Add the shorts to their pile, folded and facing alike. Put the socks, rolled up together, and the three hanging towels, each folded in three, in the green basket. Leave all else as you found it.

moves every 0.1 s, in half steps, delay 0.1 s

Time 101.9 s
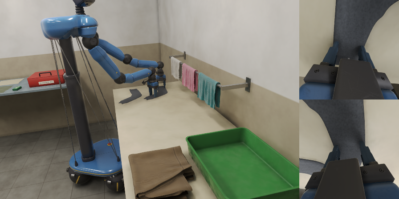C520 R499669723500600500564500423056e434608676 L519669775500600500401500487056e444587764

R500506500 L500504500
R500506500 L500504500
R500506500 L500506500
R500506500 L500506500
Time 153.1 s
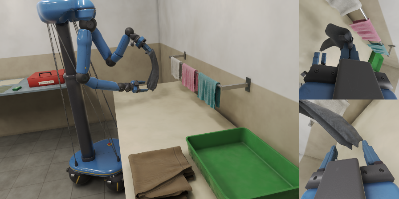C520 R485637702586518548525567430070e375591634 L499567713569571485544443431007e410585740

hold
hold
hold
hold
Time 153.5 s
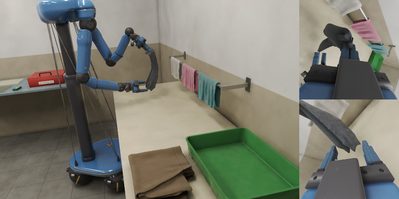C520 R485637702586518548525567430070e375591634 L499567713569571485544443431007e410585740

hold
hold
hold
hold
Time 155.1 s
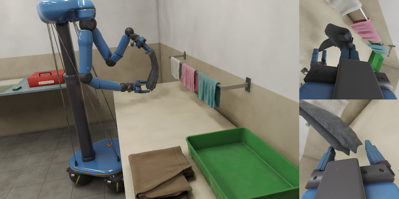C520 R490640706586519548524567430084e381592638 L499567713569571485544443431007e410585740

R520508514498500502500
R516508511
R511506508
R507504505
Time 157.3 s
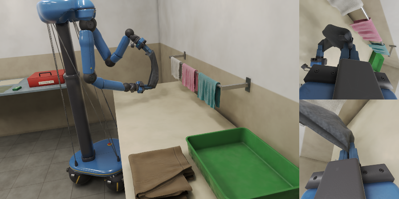C520 R495643709585521547523566429007e386593641 L499569713569571485544443431007e408586741

hold
hold
hold
hold
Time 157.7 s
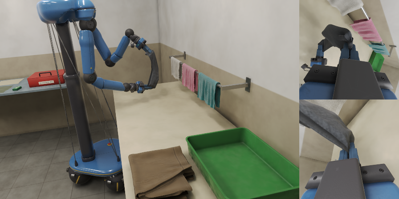C520 R495643709585521547523566429007e386593641 L499569713569571485544443431007e408586741

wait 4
R500498500513504506500 L495500507498498500500
R500498500524506512500 L487500514
R500500500528508515500 L483502515498498500500
R500500500528508517500 L480502513498496502500
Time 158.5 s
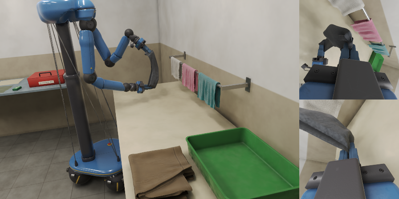C520 R495642709586521547515578439007e386593641 L497569716569571485544442432007e406587742

R500498502528508517500 L478506512
R500498500528508515500 L478508510500496502500
R500500500528508515500 L480506511500496500500
R500500500526508515500 L478506508500496500500
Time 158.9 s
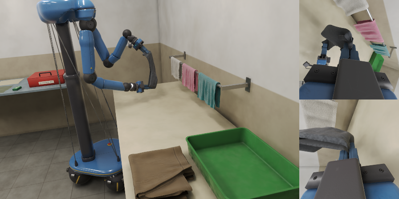C520 R495642709586522546501590456007e386593641 L492571718569571487547442433007e402589743

R500498500528510515500 L478508508498496502500
R500498500528510517500 L480508509498496502500
R498498500528508517500 L480510509500496502500
R498500500528508515500 L478510508500496502500
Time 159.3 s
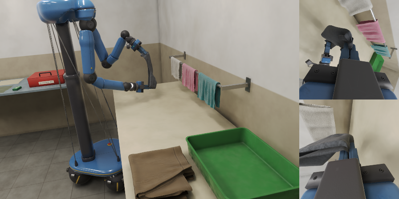C520 R495642709586523545487596476007e386593641 L488573720568572488549442435007e398590745

R500500500528508515500 L479510506498496502500
R500500500528508515500 L479510506498496500500
R500498500528508515500 L481512507500496500500
R500500500528508517500 L481512507500496502500
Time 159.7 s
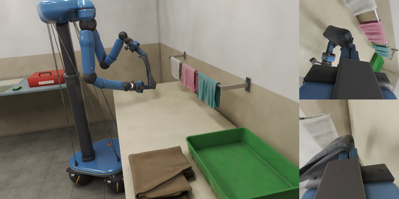C520 R495642709587523544476597498007e386593641 L483575722568572490552442437007e392592746

R500500500528510517500 L481512505498496502500
R500500498528510515500 L481512505498496500500
R500498498526508515500 L481512505500496500500
R500498500526508515500 L479514504500496502500
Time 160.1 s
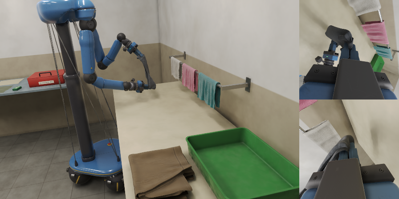C520 R495642709587524543465591520007e386593641 L479578723568573491554442438007e387593748

R500500500528510515500 L479514504498496502500
R500500500528510515500 L481514505498496502500
R500500500528508517500 L483514507500496502500
R500498500528508517500 L484516507500496500500
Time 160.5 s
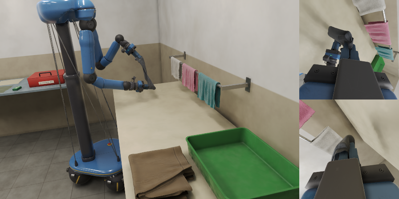C520 R495642709587526543456580541007e386593641 L475582724567574492556443440007e382594750

R500498500528510515500 L486516508498496500500
R500500500528510515500 L490514508498496502500
R500500500528510515500 L490514510498496502500
R500500500528508515500 L490514508498496502500
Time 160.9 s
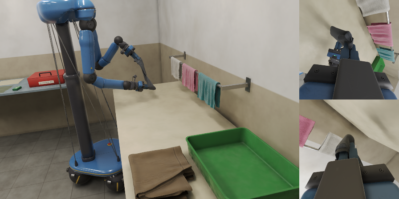C520 R495642709587527542452564560007e386593641 L472585726567574493558442443007e377594752

R500500500528508515500 L492514509500496502500
R500500500528510515500 L492516509500496500500
R500500500528510515500 L490516508498494500500
R500498500528510515500 L490516508
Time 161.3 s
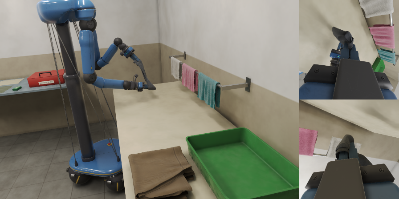C520 R495642709587527542450544575007e386593641 L471589728567574495560442445007e373594754

R498498500528510517500 L493514507500496502500
R498500500528510517500 L493516507500496502500
R500500500528508515500 L491516507498496502500
R500500500528508515500 L491516507498496500500
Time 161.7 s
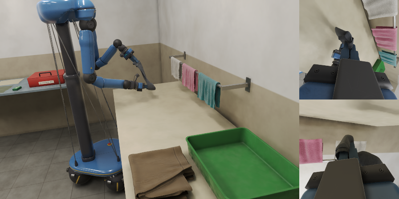C520 R495642709586529541452521585007e386593641 L469592729566575496562442447007e369594755

R500498500528510515500 L493516507498496500500
R500498500528510515500 L493516507500496502500
R500500500528510515500 L493516505500496502500
R500500498528510515500 L493518503498496500500
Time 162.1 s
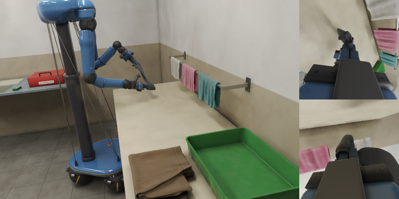C520 R495642709586530541458496590007e385593641 L467596731566575498564443449007e365594757

R500500500528510515500 L493516503498496500500
R500500500528510517500 L493514505498496502500
R500500500526510515500 L493516505498496502500
R500500500524510514500 L495516503500496500500
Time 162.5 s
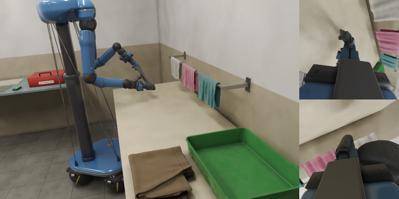C520 R495642709585532541466473590007e385593641 L466600732565576498566442452007e362593758

R500498500517506509500 L498510502
hold
hold
hold
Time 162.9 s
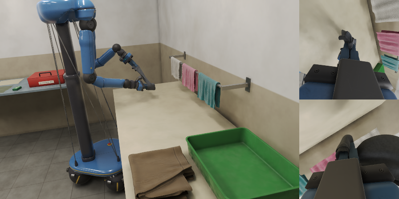C520 R495642709585532541470465589007e385593641 L466601732566576499566442452007e361593758

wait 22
R500500500513504506500 L498502498498500502500
R500500500524510514500 L496506497
R500500500528512517500 L496506497498502502500
R498500500528510515500 L497506495
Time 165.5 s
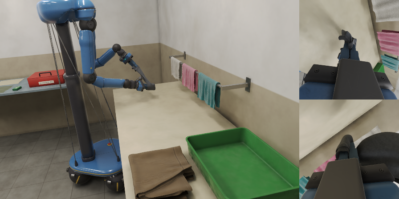C520 R495642709585533541477453585007e385593641 L465602732565576498566442452007e361593758

R498500500528510515500 L499506496498502500500
R500500500528510517500 L498506498498502500500
R500500500528510517500 L496506497498502500500
R500500500528512515500 L498506498498502500500
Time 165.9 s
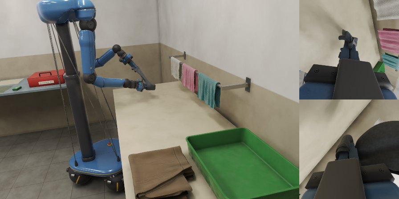C520 R495642709584534542490434575007e385593641 L465603731565576496565442451007e359593759

R498500500528512515500 L499506496498502500500
R500500500528510515500 L499506496498502500500
R500500500528510515500 L497506495498502500500
R500500500529512517500 L496506497498502500500
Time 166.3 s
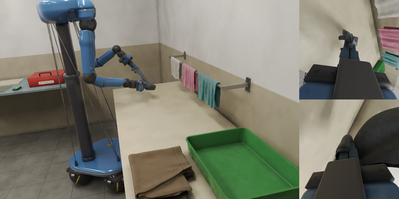C520 R495642709584535542504419559007e385593641 L464605730565576494564441451007e358593759

R498500500528512517500 L498506498498502500500
R498500500528510515500 L500508498498502500500
R500500502528510515500 L500508500498502500500
R500500500528512517500 L502506500498502500500
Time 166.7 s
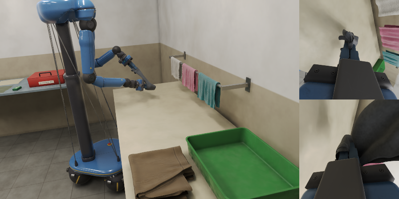C520 R495642709583536543518410540007e385593641 L464606729565576492563440450007e357592760

R500500500528512517500 L502504500498502500500
R500500500528510515500 L502506500498502500500
R500500500528510515500 L502506500498502500500
R500500500528512517500 L504506501498502500500
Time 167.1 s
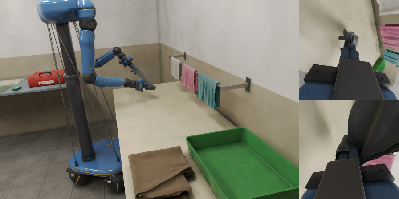C520 R495643709582537543532407518007e385593641 L465608729565576490562440450007e356592759

R500500500528512517500 L504506501
R500500500528512515500 L502506500498502500500
R500500500528512515500 L502506500
R498500500528512517500 L504506501498502500500
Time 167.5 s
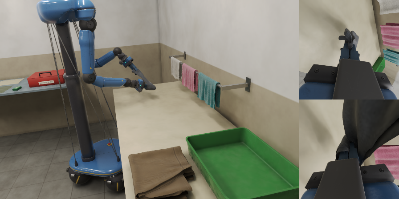C520 R495643709582537544544410495007e385593641 L465609730565575488561439450007e356592759

R498500500528510517500 L504506501498502500500
R500500500528510515500 L502506498498502500500
R500500500528512515500 L502506498498502500500
R500500502528512517500 L504506501498502500500
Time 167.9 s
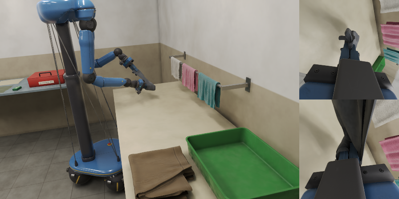C520 R495643709581538545553420473007e385593641 L466611729564575486560439449007e356592759

R500500502528512517500 L504506501498502500500
R500500500528512517500 L504506499498502500500
R498500500528512517500 L504506499498502500500
R498500500526510517500 L502506500498502500500
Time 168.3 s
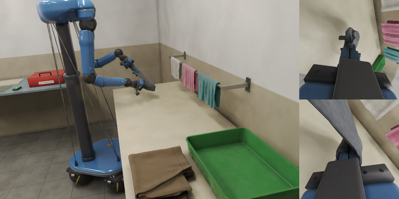C520 R495643709580539546559435452007e385593641 L467613729564575484559438449007e356592758

R500500500526510517500 L502506498498502500500
R500500500528512515500 L504506499498502500500
R500500500528512515500 L504506501498502500500
R500500500528512517500 L504506501498502500500
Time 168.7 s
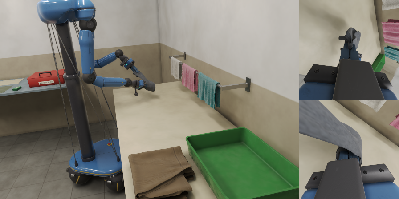C520 R495643709580539547560454435007e384593641 L468614729564575481558437449007e356592758

R500500502528512517500 L504506499498502500500
R498500502526510517500 L504506499498502500500
R498500500516506511500
hold
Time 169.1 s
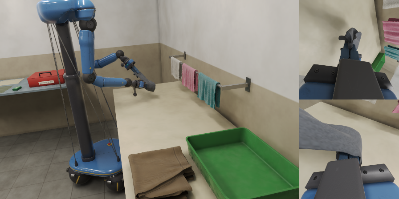C520 R494643709579539548559475423007e384593641 L469616729564574479558437448007e356592757

hold
hold
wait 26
R500500500511506506500 L504502499
R500500500522510514500 L508506499498502500500
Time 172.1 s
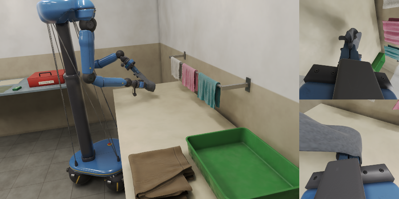C520 R494643709579539548559477422007e384593641 L469616729564574479558437448007e356592757

R500500502528512517500 L512510500498504500500
R500498502528512517500 L512510502
R500498500528512517500 L512508500498502500500
R500500500528512517500 L512508500498502500500
